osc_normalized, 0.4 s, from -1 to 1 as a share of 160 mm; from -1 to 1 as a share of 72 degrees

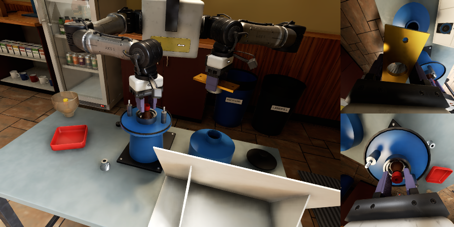R 591 -56 214, 0 0 -100, 58 -82 0, 32. L 511 178 275, 0 0 -100, 82 -58 0, 58. Camera 1156 25 552, -84 0 -54, -4 100 6

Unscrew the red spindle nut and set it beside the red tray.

[0.000, -0.001, 0.002, 0.000, 0.000, -0.045, 0.33, 0.000, 0.000, 0.000, 0.000, 0.000, 0.000, 0.00]
